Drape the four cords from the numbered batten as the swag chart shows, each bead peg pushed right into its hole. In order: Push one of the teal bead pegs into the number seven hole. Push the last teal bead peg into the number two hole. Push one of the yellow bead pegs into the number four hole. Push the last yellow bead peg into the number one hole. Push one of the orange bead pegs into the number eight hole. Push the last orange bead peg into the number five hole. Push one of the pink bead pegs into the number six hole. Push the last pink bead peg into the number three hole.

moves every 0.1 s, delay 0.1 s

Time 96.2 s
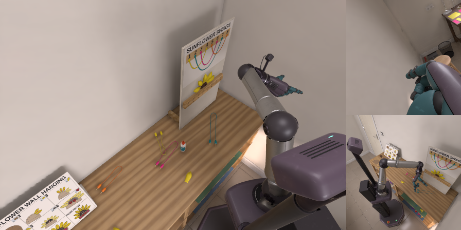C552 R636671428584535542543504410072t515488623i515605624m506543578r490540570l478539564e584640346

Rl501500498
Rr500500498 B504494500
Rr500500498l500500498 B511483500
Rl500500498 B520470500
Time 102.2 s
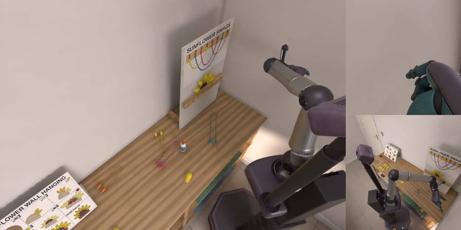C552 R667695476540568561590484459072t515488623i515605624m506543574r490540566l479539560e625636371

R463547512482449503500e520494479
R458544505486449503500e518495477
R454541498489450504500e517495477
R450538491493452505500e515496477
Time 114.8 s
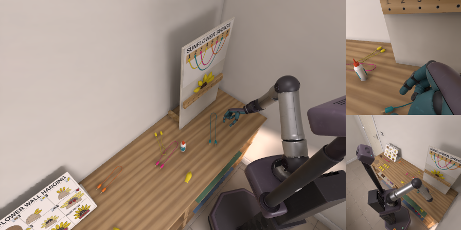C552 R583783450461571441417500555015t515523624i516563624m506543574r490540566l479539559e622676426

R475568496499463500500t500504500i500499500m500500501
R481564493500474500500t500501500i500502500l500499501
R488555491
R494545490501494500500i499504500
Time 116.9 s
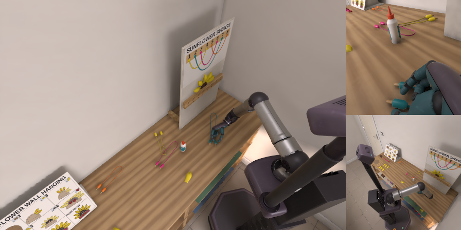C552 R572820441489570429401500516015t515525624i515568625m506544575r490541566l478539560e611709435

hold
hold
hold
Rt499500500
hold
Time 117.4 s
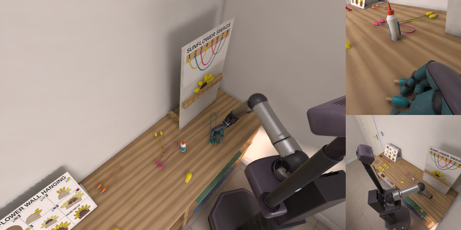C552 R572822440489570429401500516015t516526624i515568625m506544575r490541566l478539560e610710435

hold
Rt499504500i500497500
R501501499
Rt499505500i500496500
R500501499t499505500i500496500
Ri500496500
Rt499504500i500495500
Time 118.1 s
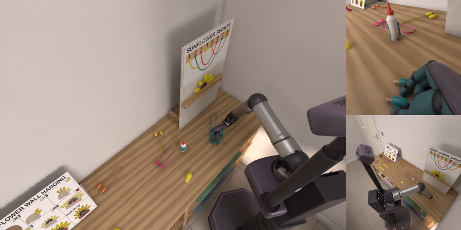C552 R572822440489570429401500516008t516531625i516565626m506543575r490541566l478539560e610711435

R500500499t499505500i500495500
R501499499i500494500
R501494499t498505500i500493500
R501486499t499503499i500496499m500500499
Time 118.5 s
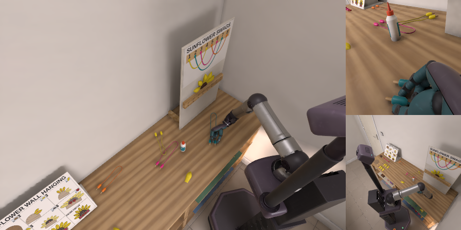C552 R571822440489570429401500516004t516534625i515562627m506543575r490541566l478539560e610710435

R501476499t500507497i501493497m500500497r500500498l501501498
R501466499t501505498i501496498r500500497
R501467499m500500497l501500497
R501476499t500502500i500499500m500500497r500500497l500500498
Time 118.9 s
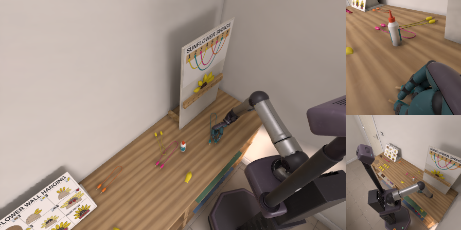C552 R571814440489570430401500516000t516539623i516557624m506544572r490541564l479539558e611702433

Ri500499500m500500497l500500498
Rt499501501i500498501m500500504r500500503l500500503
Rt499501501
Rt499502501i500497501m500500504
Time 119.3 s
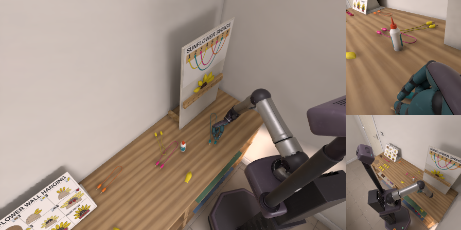C552 R571811440489570429401500516000t515540624i516555626m506543573r490540565l479539559e611700433

Rt500504500i501495500r500500501
R501497499t500486500i499512500
R501494499t500484500i498517500
R501490499i498513499
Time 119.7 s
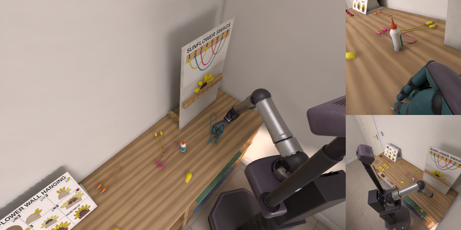C552 R571810440489570429401500516007t515531625i516563626m506544574r490540566l479539560e611699433

R501486499
R501487499
Ri500501500
R501495499
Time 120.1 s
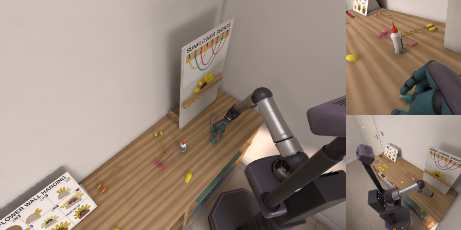C552 R571807440489570429401500516016t515525625i515568625m506544574r490540566l479539560e611696432

hold
hold
hold
hold
R504490505500502500500e500494498
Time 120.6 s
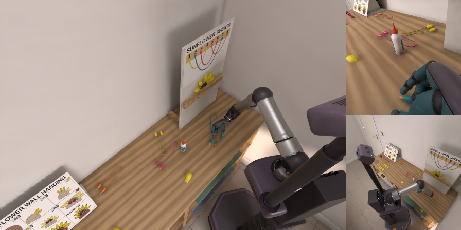C552 R571806440489570429401500516016t515525625i515568625m506544574r490540566l479539560e611696432

R508482511500504500500e504488497
R514482518501507500500e510488499
R517492521501509500500e514497503
R514511515500509501500e512511507
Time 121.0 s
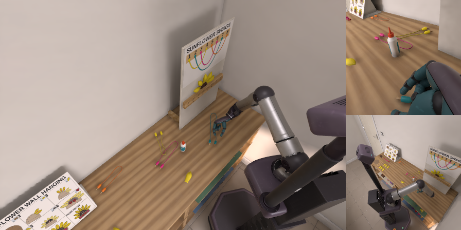C552 R574802445485570431402500521016t515525625i515568625m506544574r490540566l479539560e613693431

R508527506500508501500
R503534497
R500533493500503500500
R500522494
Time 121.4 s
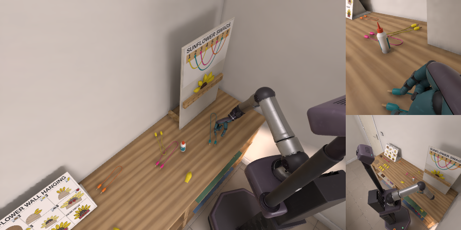C552 R576811446480570432404500528016t515525625i515568625m506544574r490540566l479539560e615700434

hold
hold
R501501499
hold
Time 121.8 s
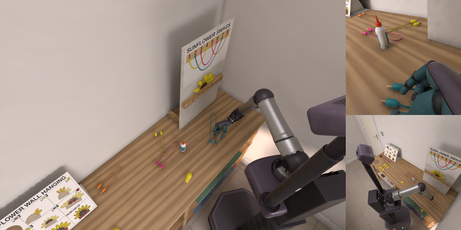C552 R576814445480570432404500529016t515525625i515568625m506544574r490540566l479539560e616702435

hold
R494507490
R488514481501501500500
R487520479
R491521485
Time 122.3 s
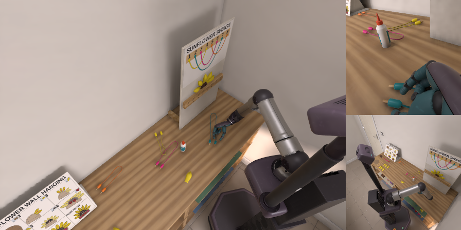C552 R573817441479570432404500529016t515525625i515568625m506544574r490540566l479539560e615703435

R496518492
R499514496
hold
R501504499
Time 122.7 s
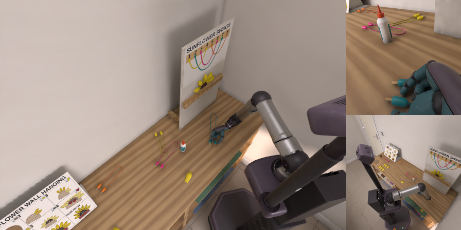C552 R572822440479570432404500529016t516525625i515568625m506544574r490540566l479539560e614707435

hold
hold
Rt498506500i500495500
hold
Rt499507500i500495500
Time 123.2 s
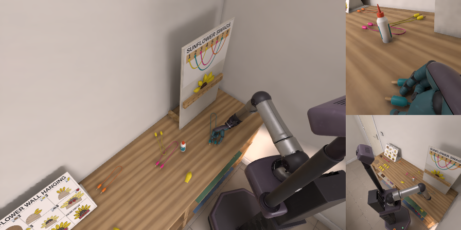C552 R572822440479570432404499529013t517528625i516567626m506544574r490540566l479539560e614707435

R501502499t498506499i500493499
R501502499t498506499i500493499
R500502499t498506499i500493499
Ri500495500
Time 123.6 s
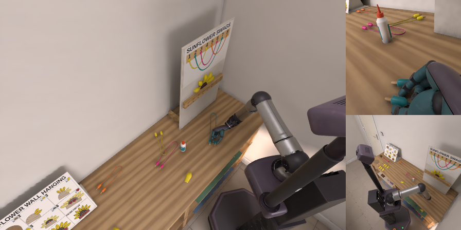C552 R571822440479570432404499529005t517533625i516562626m506544574r490540566l479539560e614707435

R500500499t498501499i500498499
R500498499t499506498i501494498m500500498r500500498l500500498e495498498
R501491498t499507498i501494498m500500497r500500497l501500497
R501481499m500500497
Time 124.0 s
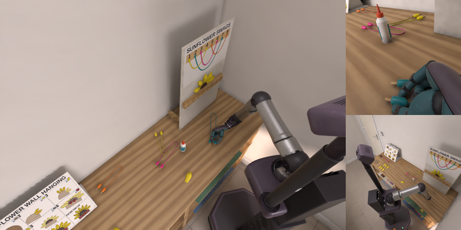C552 R571822440479571432404500529004t516534624i516560625m506544573r490540564l479539558e613707435

R501470499t500505499i500496499m500500497r500500497l501500497
R501465499t500503499i500496499m500500497r500500497
R501471499m500500497r500501498l500501498
hold
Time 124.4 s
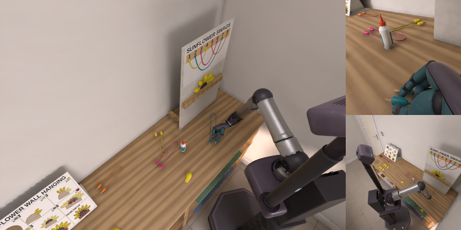C552 R571813440479571433404500530004t516533624i516561625m507544569r490541561l479540555e614698433

Rt501504499
hold
hold
hold
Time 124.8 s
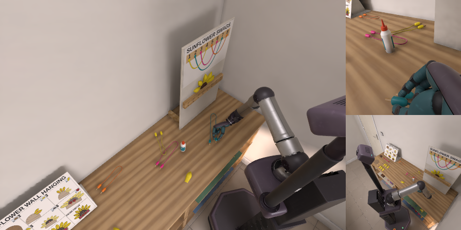C552 R571811440479571432404500529004t516533624i516560625m507544568r490541561l479540555e614697433

R503487506
R505474513e500484495
R509458521500505500500e504471491
R511449525500511500500
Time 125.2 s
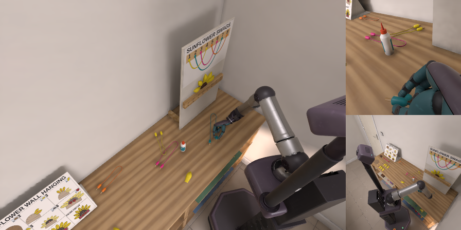C552 R572805443479571433405500530004t516533624i516560625m507544568r490541561l479540555e614693432

R514441527500522500500
R516438528500533500500
R518438529500542500500
R518440529499547501500e523440465
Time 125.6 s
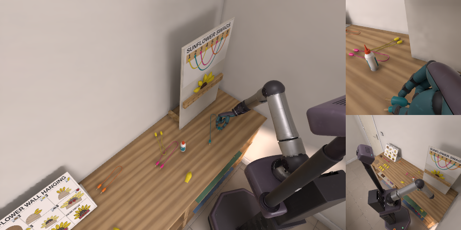C552 R575787452460571442418500557004t516533624i516560625m507544568r490541561l479540555e621676425

R518445531500548501500
R519450534500549500500
R520455538500549500500
R521460541500549500500
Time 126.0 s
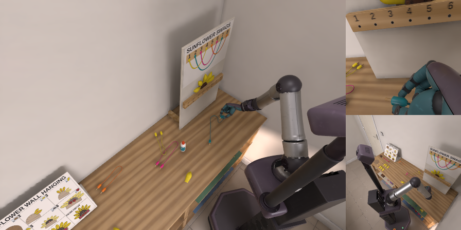C552 R580770464436571470457500590004t516533624i516560625m507544568r490541561l479540555e626659413

R522467545500549500500
R522473548500549500500
R521479550500549500500
R521484551500549500500
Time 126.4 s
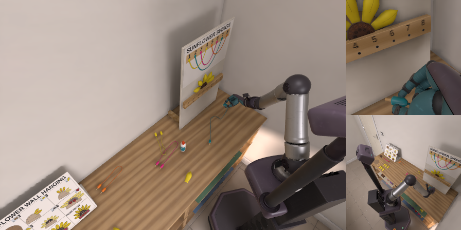C552 R586761481429571506508499600004t516533624i516560625m507544568r490541561l479540555e624652404

R518489545499544500500e447503485
R515492539499537500500e434511485
R512493535500532500500e418522482
R510490541501530500500e414533483
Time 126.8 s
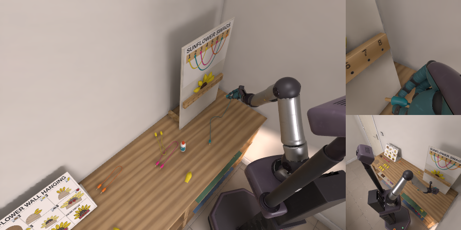C552 R592759495438571534549502587004t516533624i516560625m507544568r490541561l479540555e607653400

R508486554502530499500e421541490
R498485557502525499500e438543498
R481490549502517499500e453539501
R468496531e463532499
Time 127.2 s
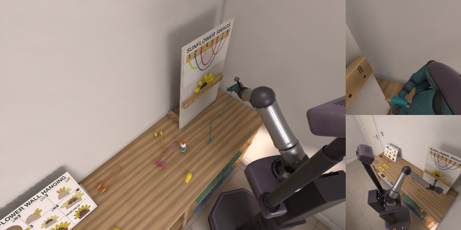C552 R593756511450571550571501570004t516533624i516560625m507544568r490541561l479540555e588665398

R462500513e468526493
R468502502
R480502498
hold
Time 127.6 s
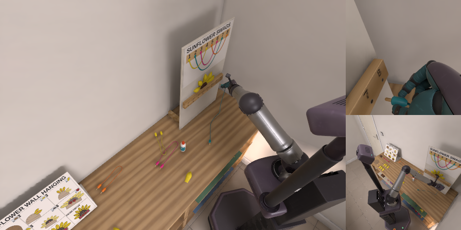C552 R583756515452571552573500568004t516533624i516560625m507544568r490541561l479540555e579671396

R498500499
hold
hold
hold
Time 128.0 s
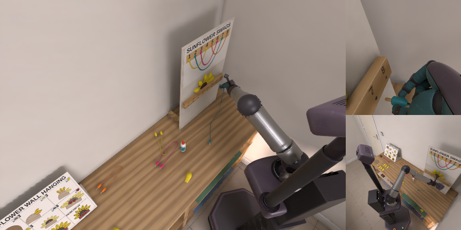C552 R582756515452571552573500568004t516533624i516560625m507544568r490541561l479540555e579671395

R497500503500499500500
R494500507500498500500
R492500509
R493500509
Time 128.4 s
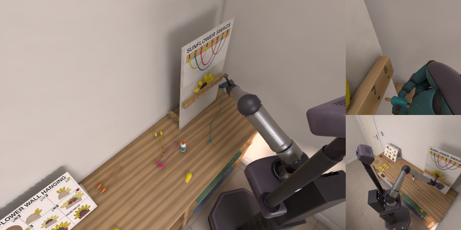C552 R580756516451571551572500569004t516533624i516560625m507544568r490541561l479540555e579672397

R494499507
R495499506
hold
hold
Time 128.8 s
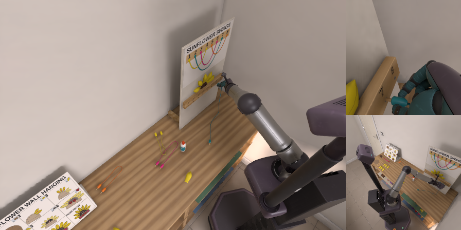C552 R578756519451571551572500569004t516533624i516560625m507544568r490541561l479540555e580672398

R500499500
hold
hold
hold
R499500500t502508498i501493498
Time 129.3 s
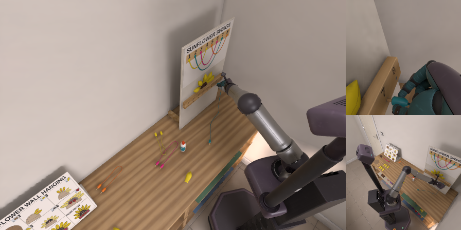C552 R578756519451571551572500569004t516533624i516560625m507544568r490541561l479540555e580673398

R497500501t503513496i502488496m500500498r500501498l500500499
R494500502t503514495i502487495m500500497l500501498
R492500502t503515495i503485495m500500497r500501497
R491499502t502518493i503482493m500500497l500501498
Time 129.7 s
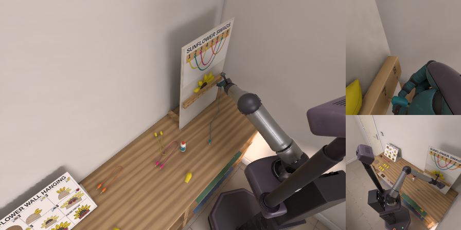C552 R577757519451571551572500569002t517535624i516560625m507544566r490542559l478541553e580673399

R491499503t502521492i503479491m500501498r499501498
R489499504t503523490i504476489m500501498
R488499504t504525489i506473487r500501499l500500499
R488499504t504528487i506470485
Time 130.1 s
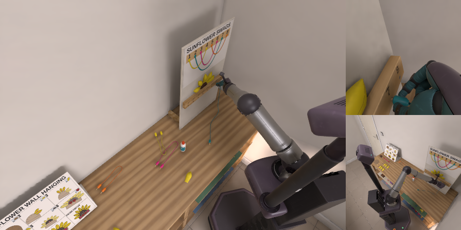C552 R576757520452571551573500568001t516537623i516561625m507545563r490543557l478542552e580674399

Rt504527488r500500499
hold
Rt505526488
hold
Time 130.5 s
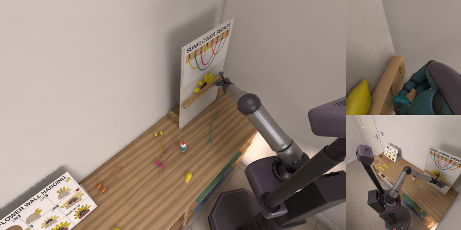C552 R575756520452571552573500568001t515537623i515561625m507545563r490543556l478541551e580674399

hold
R499500500t503514495i503484494
R505499499t500499500i500499500
R507498499t500497500i500502500
R508496497t500496500i500503500
R513491490t500492501i500506500m500500502r500499502l500499501
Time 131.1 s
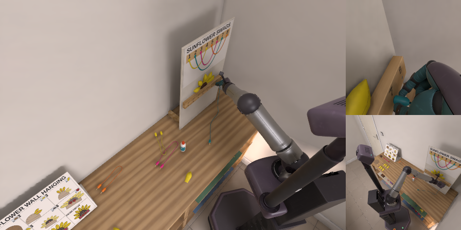C552 R575756520451571551572500569004t515535623i515563625m507545563r490543556l478541551e580673399

R519486482t500491501m500500504r500497503l501497503
R524487470500499500500t500493501i500503500m500500506r500498506l501498505
R525493461500496500500m500500506r500499504
R517509452500486500500m500499504
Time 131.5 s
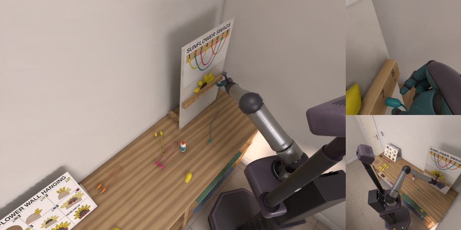C552 R581753515451571551572500569016t515526624i515569626m507545568r490540561l479539555e581668394

R507524447500474500500m499500502r500500502l500501503
R497533449500463500500m499500502r500500502
R492536453500456501500m500500502r500500502l500500502
R489535458500451501500m500500502r500500502l500500501
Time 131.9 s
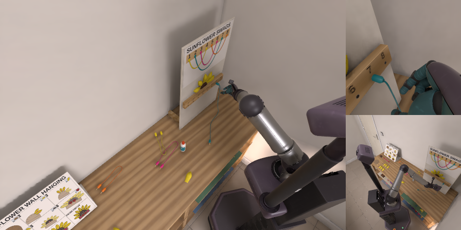C552 R582760499440571537551499586016t515525624i516569625m506544571r490540563l478540558e579669393

R488535460499449501500m500500502r500500502
R487535461499448501500r500500502l501500501
R486535461499448501500
R486535461499448501500m500499501
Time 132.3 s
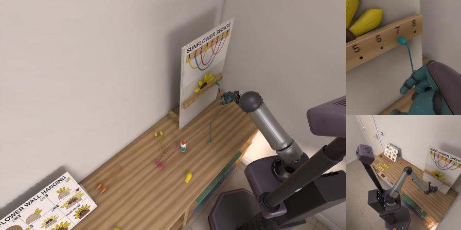C552 R578771486430571501500500600016t515525624i515569625m506544573r490540566l479540559e584676406

R486535461499448501500
R485535461499448501500e508545533
R484535462500448501500e504548528
R483535462500448501500e499550522
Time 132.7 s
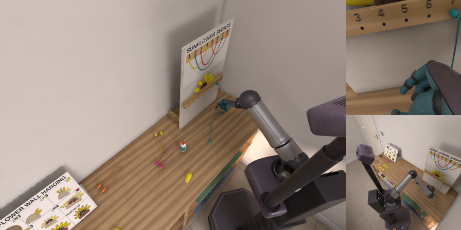C552 R573782473440571463448500585016t515525624i515569625m506543574r490540566l479539559e587688417

R483536462500449501500e497550517
R482540460499449501500e493554512
R482544459499452500500
R484548461499461500500
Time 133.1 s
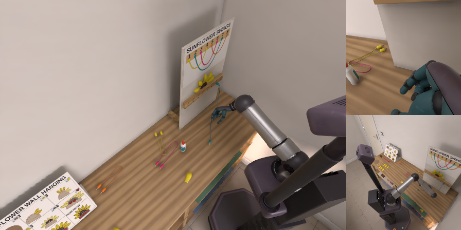C552 R568793460468570437411500545016t515525624i515569625m506543574r490540566l479539559e585704421

R487549465500472500500
R492546473e493538500
R496540481e496531500
R499527489e498523501
